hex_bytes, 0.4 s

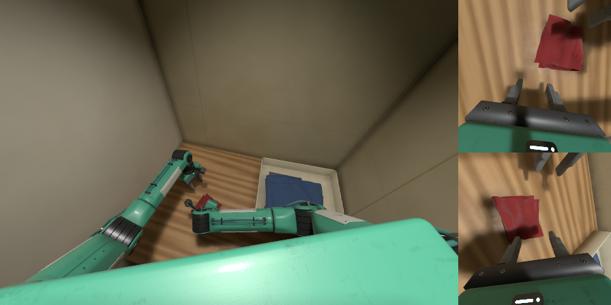R -81 822 301, 8 84 53, 42 -52 75, 60. L -171 830 436, 20 97 -13, -55 0 -84, 50. Base. Head -9 52. Camera 905, 0 79 62, 100 0 0

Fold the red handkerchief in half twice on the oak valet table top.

7A99A49669A77318427497887DB7D282C8FD73E8BC800800800800800
